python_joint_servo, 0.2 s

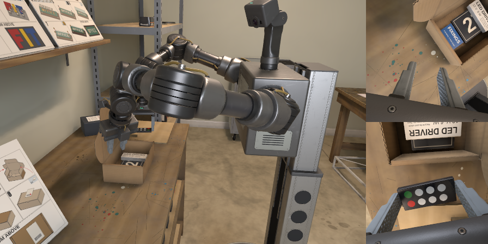R joints 111 17 -117 93 -68 18 -113, 555 -158 943, 0 0 -100, 99 15 0, 84. L joints 114 43 -107 108 -59 12 -69, 564 219 1020, 24 -34 -91, -75 -66 5, 34. Torso joints 694. Base. Camera 292 1072 1437, 6 -94 -35, -100 -7 3
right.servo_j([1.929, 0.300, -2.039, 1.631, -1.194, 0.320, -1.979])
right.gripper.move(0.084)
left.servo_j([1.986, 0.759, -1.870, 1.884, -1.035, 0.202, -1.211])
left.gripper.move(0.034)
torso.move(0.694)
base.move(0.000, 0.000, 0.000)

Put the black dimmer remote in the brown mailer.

right.servo_j([1.892, 0.169, -1.998, 1.516, -1.216, 0.332, -1.815])
right.gripper.move(0.075)
left.servo_j([1.986, 0.760, -1.870, 1.884, -1.035, 0.203, -1.212])
